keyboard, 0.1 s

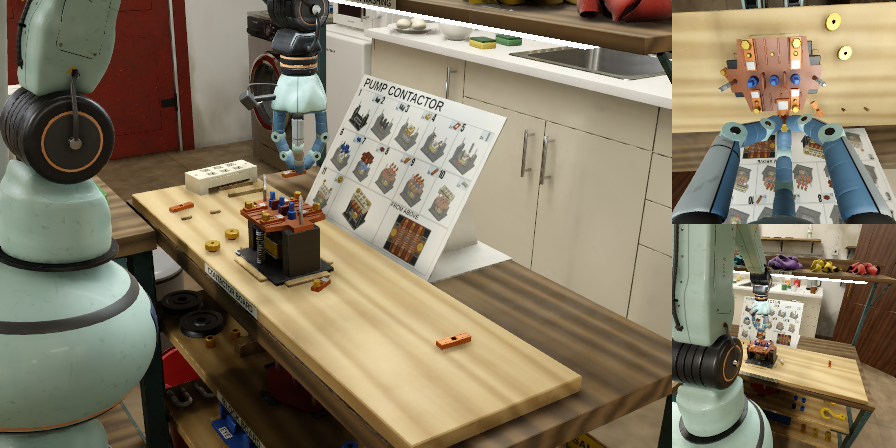R -59 397 1259, -1 100 1, 1 -1 100, 5, tips 0 -11 146, 9 6 147, -9 5 146. Base. Camera 589, 0 37 93, 100 0 0

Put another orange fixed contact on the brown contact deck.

> d1 f10 s1 q1 z7
